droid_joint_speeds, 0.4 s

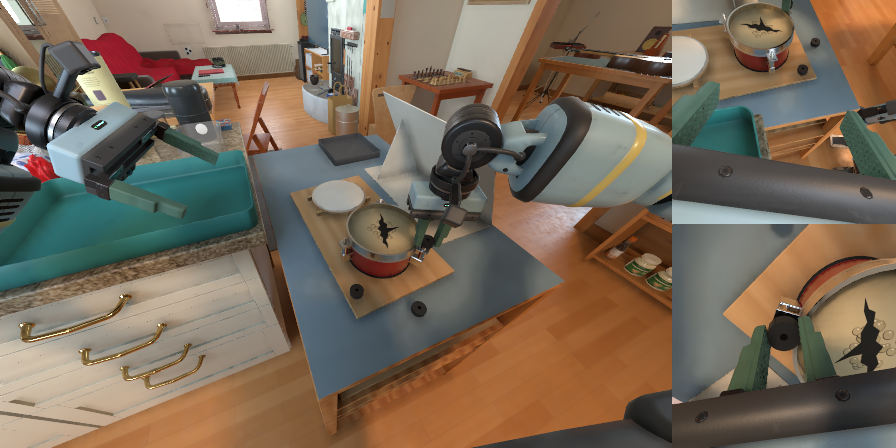R joints 128 49 -90 108 -85 93 -109, 501 -234 118, 0 0 -100, 21 98 0, 27. L joints 100 41 -35 94 -65 90 -46, 527 156 274, -6 -83 -56, -99 13 -10, 110. Torso joints 330. Base. Head -7 44. Camera 221 -11 455, 72 -9 -69, -13 -99 0

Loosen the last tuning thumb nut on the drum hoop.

[-0.05, 0.01, 0.07, 0.00, -0.02, 0.02, -2.10, 0.62, 0.00, 0.00, 0.00, 0.00, 0.00, 0.00, 0.00, 0.00, 0.000, 0.000, 0.000, 0.000, 0.00, 0.00]
